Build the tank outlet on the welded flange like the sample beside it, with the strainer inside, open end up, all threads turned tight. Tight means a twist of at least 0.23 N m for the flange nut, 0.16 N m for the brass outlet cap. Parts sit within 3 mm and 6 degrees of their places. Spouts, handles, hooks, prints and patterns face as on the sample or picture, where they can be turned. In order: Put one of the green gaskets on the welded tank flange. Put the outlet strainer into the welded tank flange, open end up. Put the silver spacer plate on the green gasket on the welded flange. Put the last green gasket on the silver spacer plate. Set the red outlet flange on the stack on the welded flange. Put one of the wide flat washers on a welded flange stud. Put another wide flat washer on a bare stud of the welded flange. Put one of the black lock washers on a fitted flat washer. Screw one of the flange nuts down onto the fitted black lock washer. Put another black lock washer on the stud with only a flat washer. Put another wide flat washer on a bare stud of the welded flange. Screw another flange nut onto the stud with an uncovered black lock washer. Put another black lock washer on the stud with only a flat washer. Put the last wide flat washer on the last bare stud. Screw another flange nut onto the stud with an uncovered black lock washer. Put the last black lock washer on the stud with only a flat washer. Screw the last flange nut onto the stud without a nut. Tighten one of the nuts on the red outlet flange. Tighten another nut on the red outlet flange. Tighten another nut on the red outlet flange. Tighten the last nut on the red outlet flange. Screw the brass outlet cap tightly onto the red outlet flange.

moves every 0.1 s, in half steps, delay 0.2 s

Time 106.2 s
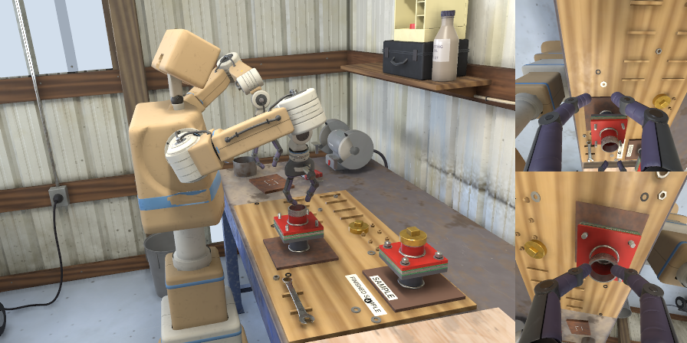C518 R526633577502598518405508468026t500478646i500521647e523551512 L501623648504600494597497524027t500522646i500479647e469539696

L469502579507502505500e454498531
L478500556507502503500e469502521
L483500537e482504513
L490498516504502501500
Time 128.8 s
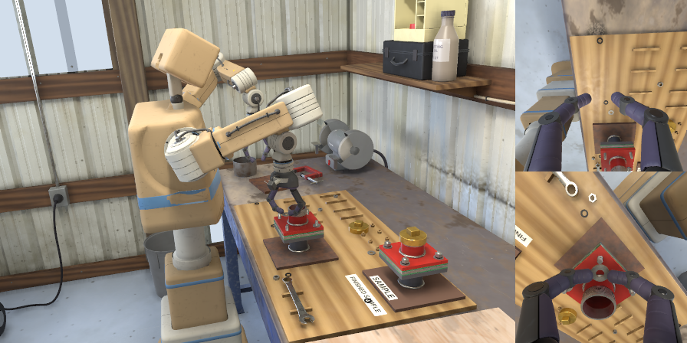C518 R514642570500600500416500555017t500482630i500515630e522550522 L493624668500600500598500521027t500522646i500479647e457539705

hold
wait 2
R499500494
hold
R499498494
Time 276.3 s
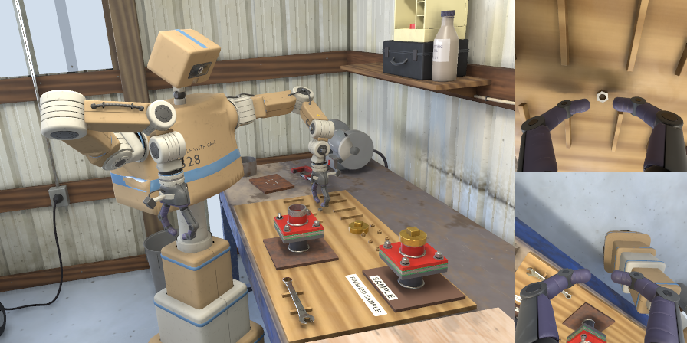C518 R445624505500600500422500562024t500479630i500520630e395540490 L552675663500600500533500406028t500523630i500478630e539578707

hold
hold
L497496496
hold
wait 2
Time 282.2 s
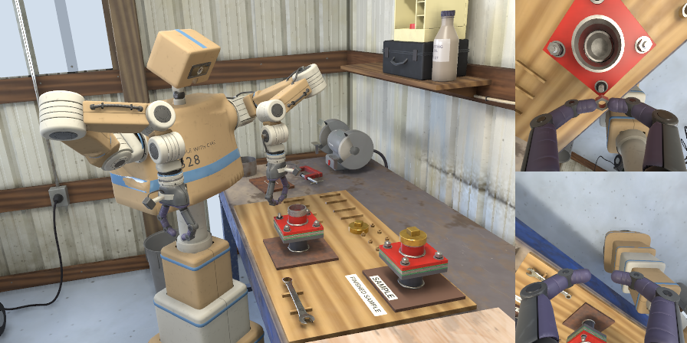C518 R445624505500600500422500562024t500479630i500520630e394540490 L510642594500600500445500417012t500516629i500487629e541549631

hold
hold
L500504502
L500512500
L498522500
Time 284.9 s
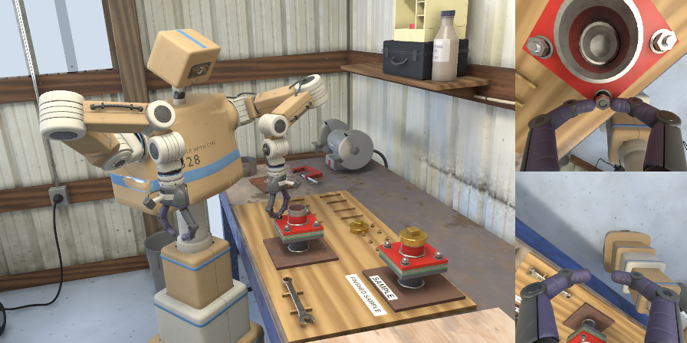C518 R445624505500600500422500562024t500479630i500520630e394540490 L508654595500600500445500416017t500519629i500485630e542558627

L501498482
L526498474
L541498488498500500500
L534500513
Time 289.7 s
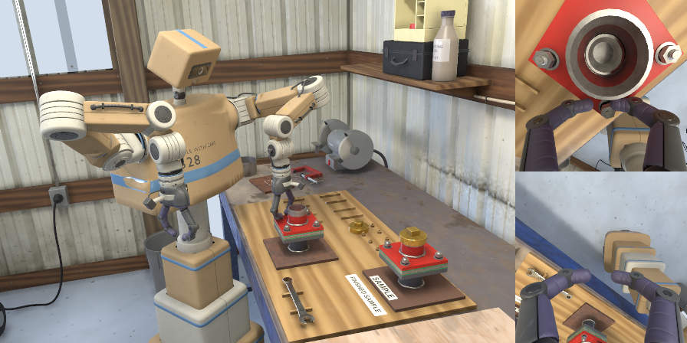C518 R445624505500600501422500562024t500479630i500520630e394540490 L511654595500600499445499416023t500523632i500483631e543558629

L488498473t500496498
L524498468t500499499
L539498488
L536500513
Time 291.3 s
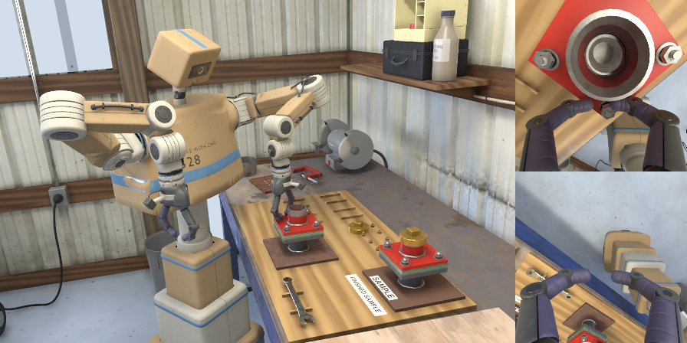C518 R445625505500600501422500562024t500479630i500520630e394540490 L511654595500600499445499416023t500523632i500483631e543558629

L488498473t500496498
L521498467t500499500
L538498486
L536498513
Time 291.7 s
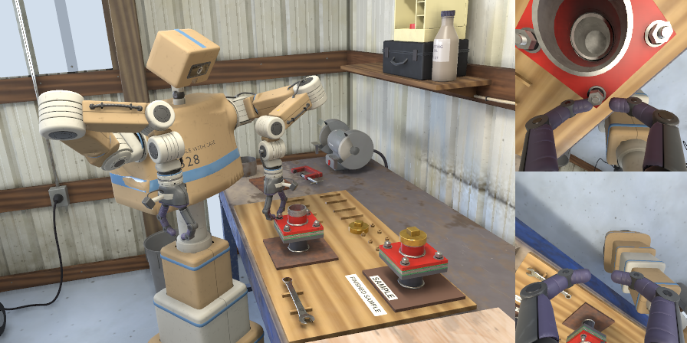C518 R444624505501600500422500562024t500479630i500520630e395540490 L508654592500600500445500417022t500517630i500479632e541558625

L509498535
L475498538
L459498522
L461500496
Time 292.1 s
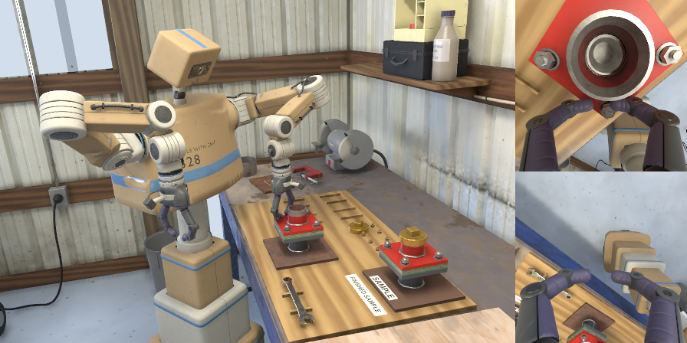C518 R445625505500600501422500562024t500479630i500520630e394540490 L511654595500600499445499416023t500523632i500483631e543558629

L488500473t500496498
L522498469t500499499
L531498475i500501500
L518498485
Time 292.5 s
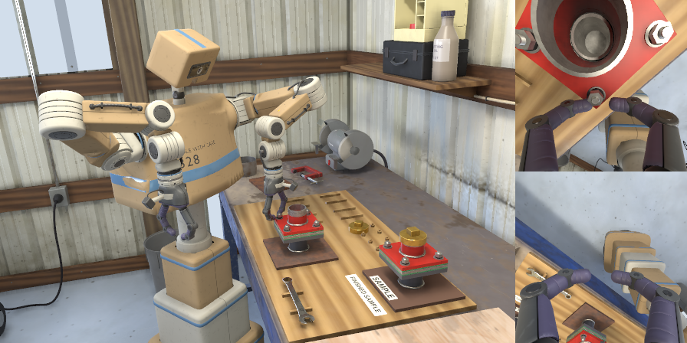C518 R444624505501600500422500562024t500479630i500520630e395540490 L508655592500600500445500417022t500517630i500479632e541559625

Li500504499
Li500503499
hold
Li500503499
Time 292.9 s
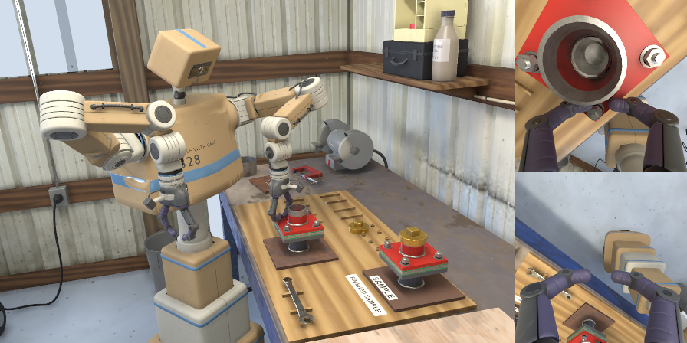C518 R445624505500600500422500562024t500479630i500520630e394540490 L511655590500600500445500417019t500518629i500481631e541559626

L501498508i500503498
L509498521
L513498534e512492527
L494498539i500501500
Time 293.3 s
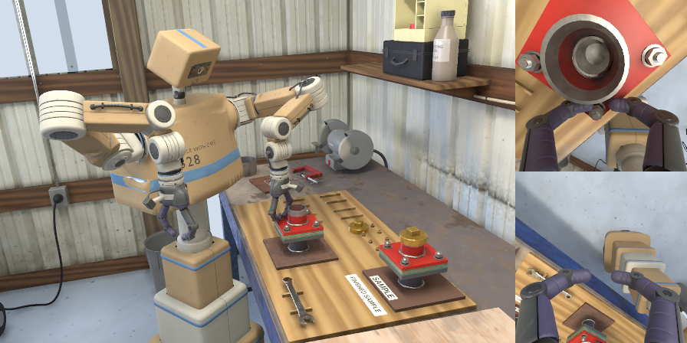C518 R445624505500600500422500562024t500479630i500520630e394540490 L512655591500600500445500417017t500518630i500484630e542559627

L468498531i500499501
L461500510t500496499
L475498481
L506498469
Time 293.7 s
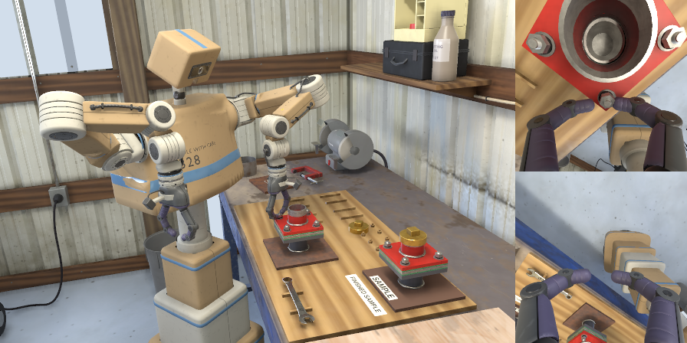C518 R444624505500600500422500562024t500479630i500520630e394540490 L508655596500600500445500417019t500519630i500484630e542558627

L531498475i500499500
L538498498
L526500524i500504499
L494498539t500501500
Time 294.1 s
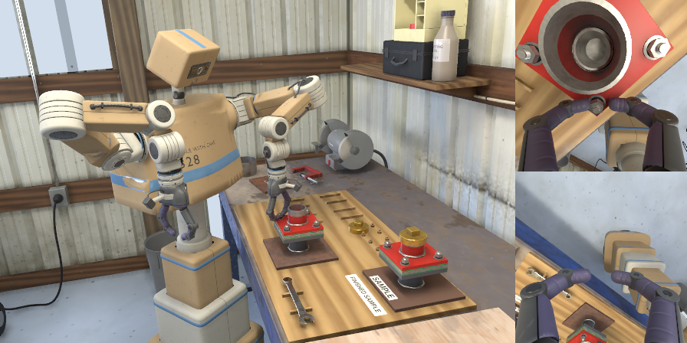C518 R445624505500600500422500562024t500479630i500520630e395540490 L512655592500600500445500416020t500517630i500481631e542558627

L466496531i500501500
L457500510
L473500484t500495498
L506498469
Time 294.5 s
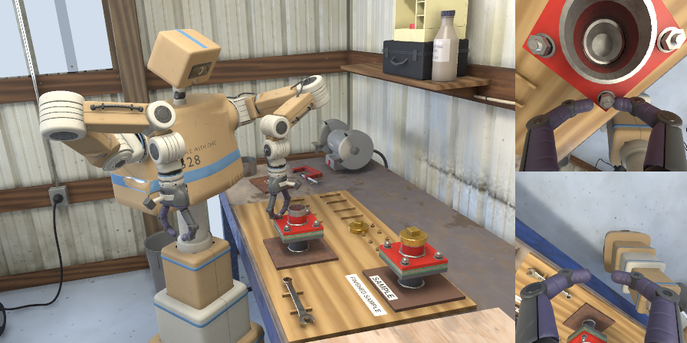C518 R444624505501600500422500562024t500479630i500520630e394540490 L508655596500600500445500417020t500520631i500483631e542558627

L533498475t500499500
L538498498
L524500525i500504499
L491498538
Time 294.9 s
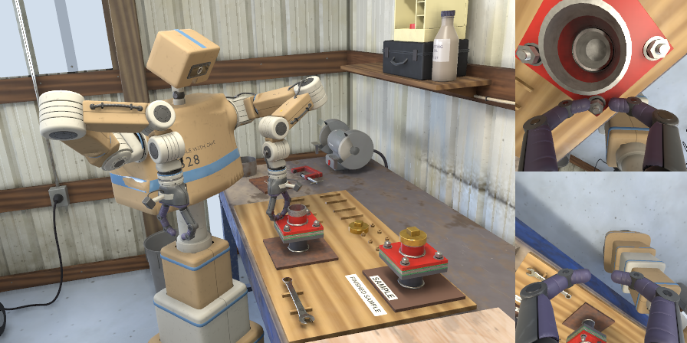C518 R445624505500600500422500562024t500479630i500520630e395540490 L512655592500600500445500416020t500518630i500481631e542559627

L466498531e497494496
L459500510
L474500486
L506498471t500498499
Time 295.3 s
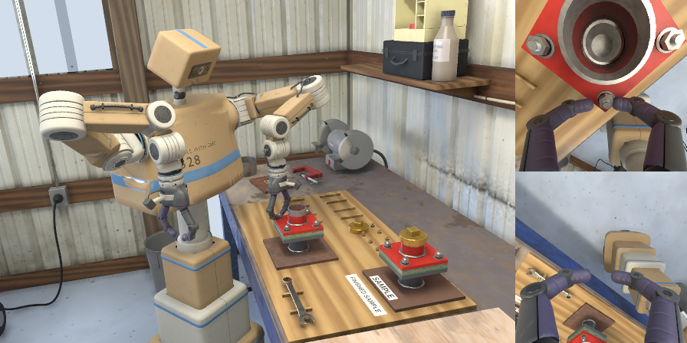C518 R444624505501600500422500562024t500479630i500520630e394540490 L508655596500600500445500417020t500519631i500483631e542558627

L533498475
L542498496
L526500524t500501500
L493498537
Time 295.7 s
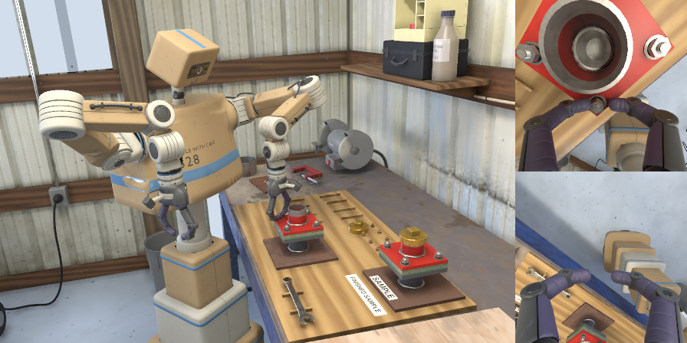C518 R445624505500600500422500562024t500479630i500520630e395540490 L512655592500600500445500416019t500517630i500482631e542558627

L467498535
L463500522t500496499
L480498501t500494499
L502498488t500495499
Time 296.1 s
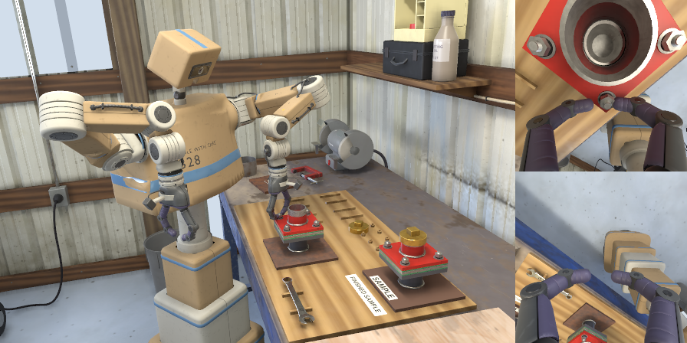C518 R444624505501600500422500562024t500479630i500520630e394540490 L508655596500600499445500417021t500521631i500483631e543558628

L516498487t500499500
L511498494
L504498499t500501500
hold
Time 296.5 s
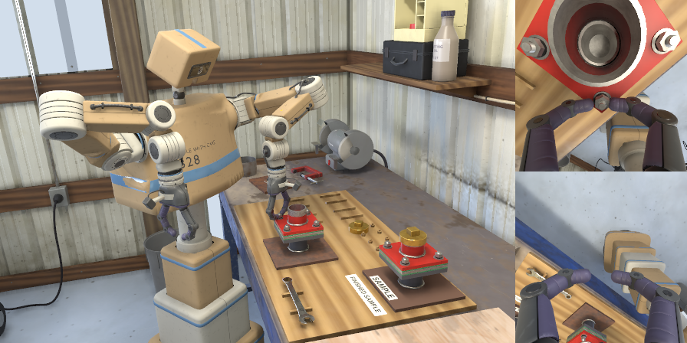C518 R445624505500600500422500562024t500479630i500520630e395540490 L510655594500600500445500417018t500518630i500483631e542559627

L499498504
hold
Lt500501500i500499500
L498490502t500503500i500497500
L498478502
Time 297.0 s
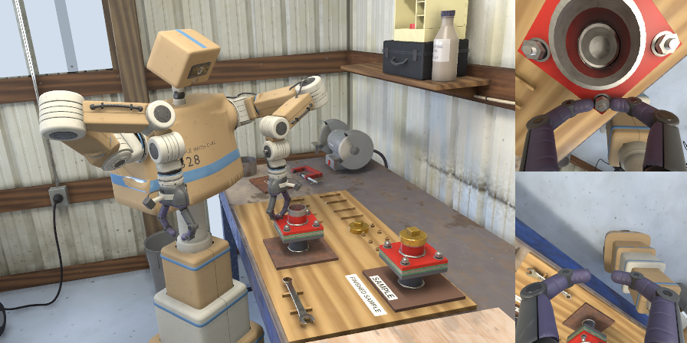C518 R445624505500600500422500562024t500479630i500520630e394540490 L510655594500600500445500417019t500518630i500483631e542559627

L498472502
L498474502
L499482504i500499500
hold
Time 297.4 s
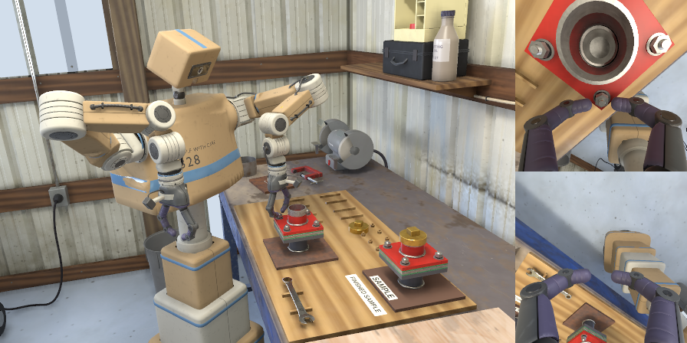C518 R445624505500600500422500562024t500479630i500520630e394540490 L510651594500600500445500417024t500521630i500480631e542555628

L500496502
hold
hold
Lt500502503i500497503
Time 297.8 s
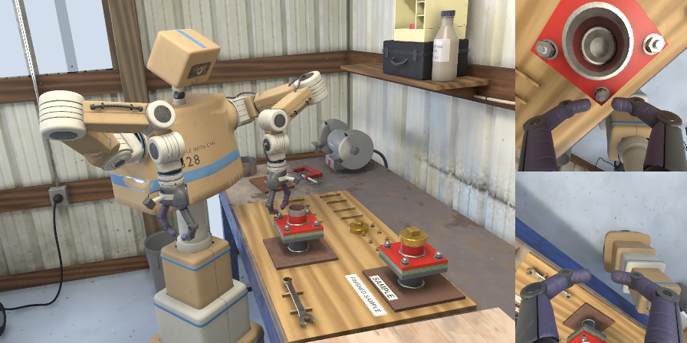C518 R445624505500600500422500562024t500479630i500520630e394540490 L510649594500600500445500417025t500521630i500480631e542555629

Lt500511510i500485511
Lt500531517i500466517
Lt500546513i500456513
Lt500540506i500461505
Li500476499
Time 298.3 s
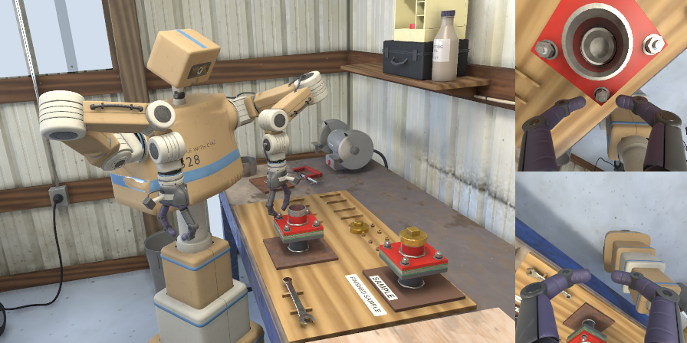C518 R445624505500600500422500562024t500479630i500520630e394540490 L510649594500600500445500417065t500540644i500458645e542555629

Lt500510498
hold
Lt500501500i500500499
Lt500487500i500512500
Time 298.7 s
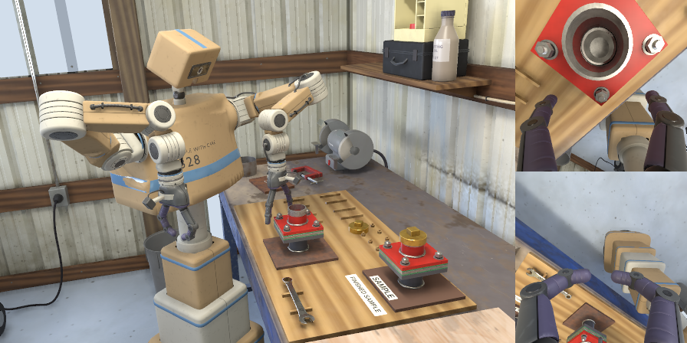C518 R445624505500600500422500562024t500479630i500520630e394540490 L510649594500600500445500417126t500574646i500427647e542555629

L501496504t500487500
L501494504500502500500i500512500
Lt500493499i500511499
L498494502t500495500i500511500
L498494502500502500500t500494500i500512500
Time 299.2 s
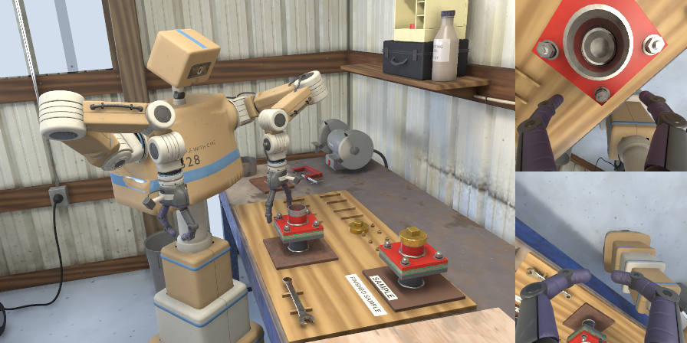C518 R445624505500600500422500562024t500479630i500520630e394540490 L510649594500600500444500417105t500561646i500440647e542554629

L498494502t500494500i500512500
L499492504500502500500t500493500i500512500
L499492504t500492500i500512500
L500492502500502500500t500492500i500512500
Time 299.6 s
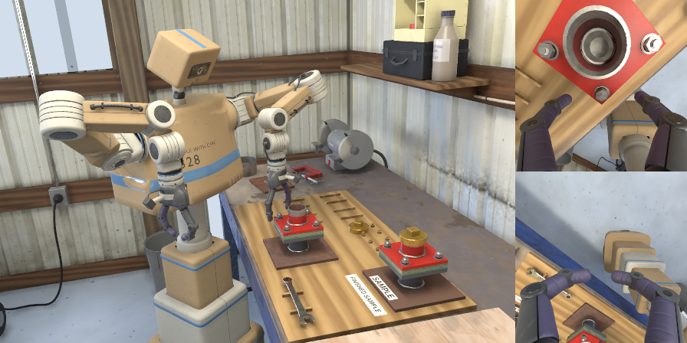C518 R445624505500600500422500562024t500479630i500520630e394540490 L510648594500600500443500418083t500554646i500454647e542554629

L500492502500504500500t500492500i500512500
L499490504t500492500i500512500
L499490504500502500500t500492500i500512500
L499492504500504500500t500489500i500511500e498492502
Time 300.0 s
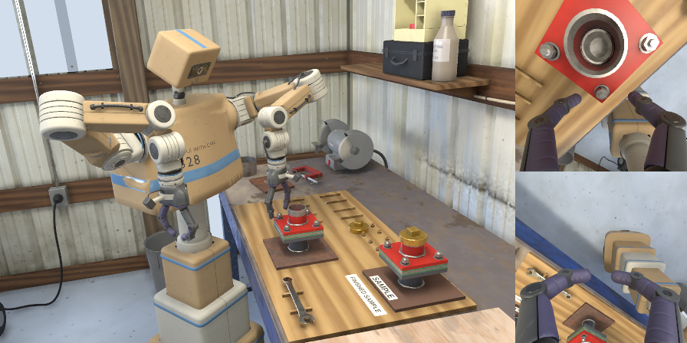C518 R445624505500600500422500562024t500479630i500520630e394540490 L510647594500600500442500419060t500544646i500467647e541553630

L498492502t500488500i500505500e496490501
L500492502500504500500t500488500i500504500
L500492502t500488500
L499492504500504500500t500498499i500507498
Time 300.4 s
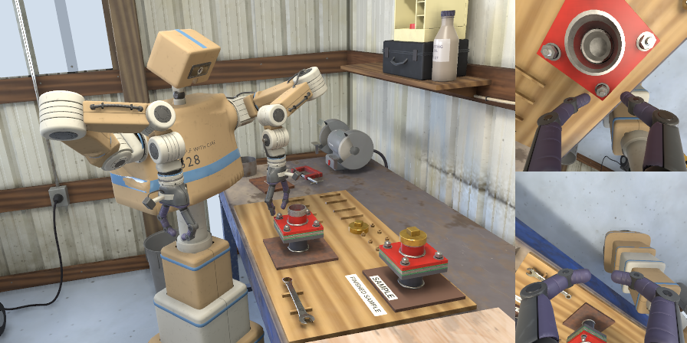C518 R445624505500600500422500562024t500479630i500520630e394540490 L510645594500600500440500420037t500531646i500478647e541551630

L499492504t500495500i500501500
L499494504500504500500t500497499i500504499
Lt500493498i500507498
L500498502498502500500t500498500i500498500
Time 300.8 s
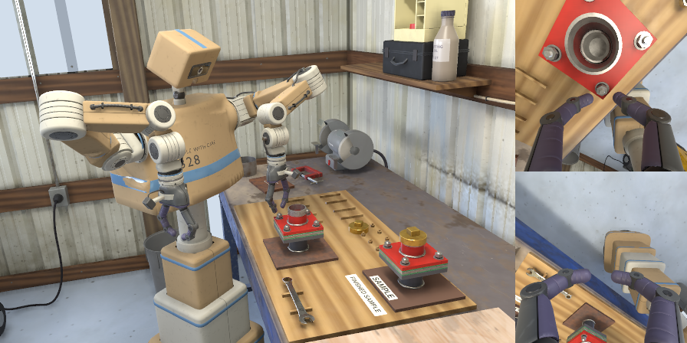C518 R445624505500600500422500562024t500479630i500520630e394540490 L510644594500600500438500422025t500524646i500482646e541550630

L500500502t500500501i500496501
L499502504500502500500
hold
L498500502
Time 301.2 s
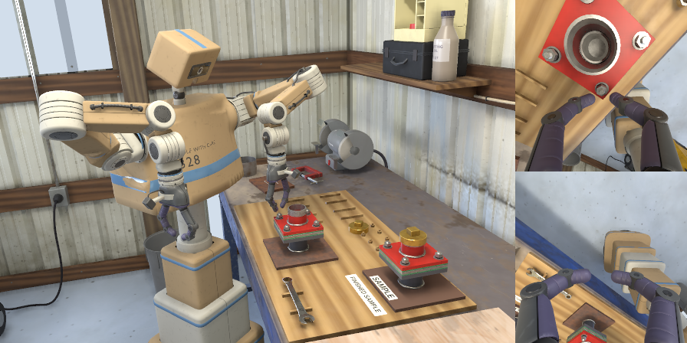C518 R445624505500600500422500562024t500479630i500520630e394540490 L510644594500600500437500423023t500521646i500481646e541550630

L498500502
L499502504
hold
L500500502
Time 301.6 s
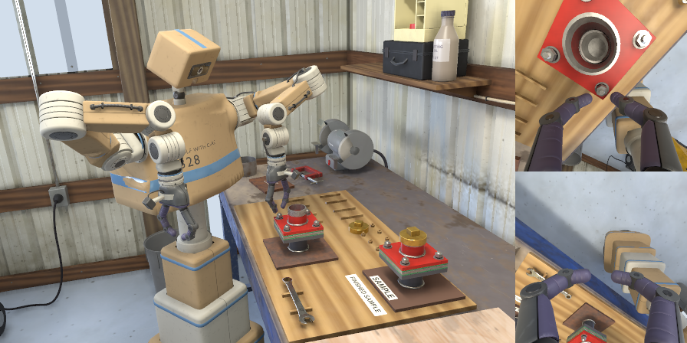C518 R445624505500600500422500562024t500479630i500520630e394540490 L509645594500600500436500423025t500521646i500480646e541551630

hold
hold
L499498504
hold
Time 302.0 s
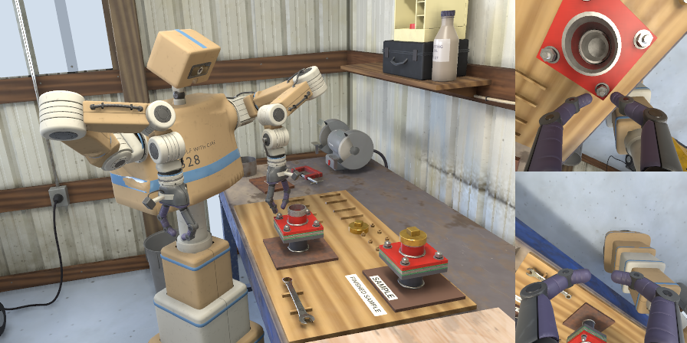C518 R445624505500600500422500562024t500479630i500520630e394540490 L510645594500600500436500423025t500521646i500480646e541551630

hold
L500500502
L498510500500498498500
L498522500
L498524500
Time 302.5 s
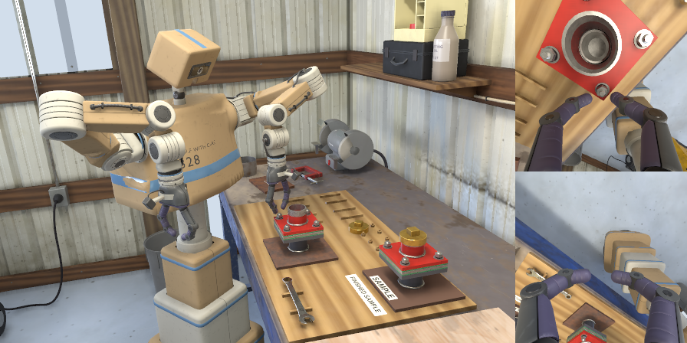C518 R445624505500600500422500562024t500479630i500520630e394540490 L510646594500600500437500423025t500521646i500480646e541552629

L498518502
L501508504
hold
L498498502
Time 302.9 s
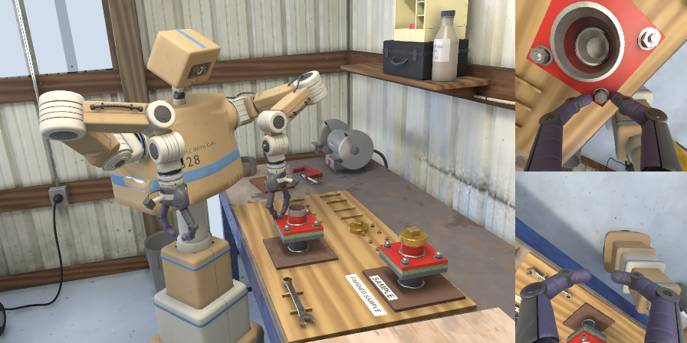C518 R445624505500600500422500562024t500479630i500520630e394540490 L509651594501600500437501423025t500521646i500480646e541555628

hold
Lt500494500i500505500
hold
L498498502498500502500
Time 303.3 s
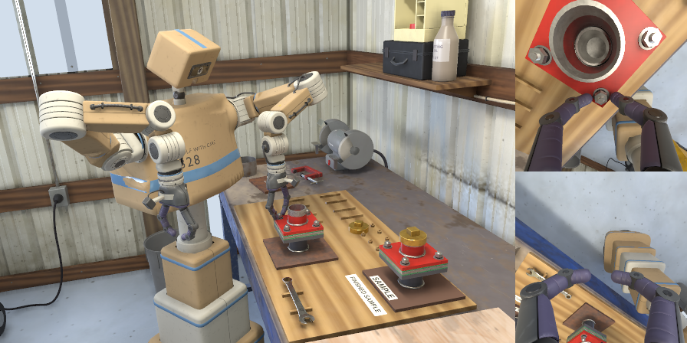C518 R445624505500600500422500562024t500479630i500520630e394540490 L509651594501600500437500423023t500520646i500480647e541555627

Lt500494500i500505500
Lt500494500i500501500
Lt500499499i500502499
Lt500491495i500515493
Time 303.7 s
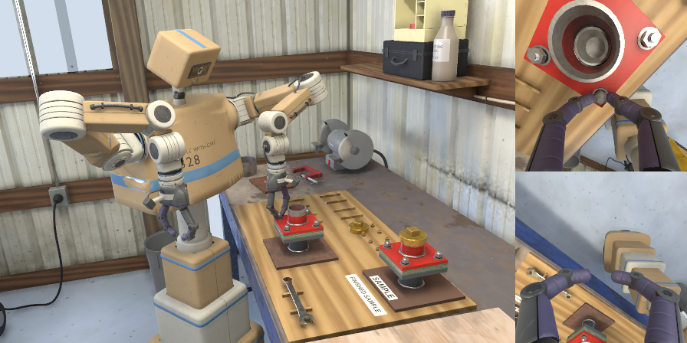C518 R445624505500600500422500562024t500479630i500520630e394540490 L509651593500600499437499423014t500514647i500483647e542555628

Lt500482491i500528486
L501498504500510500500t500476487i500535480
L499496504500520500500i500534481
L498496502500524500500
L498496502500526500500
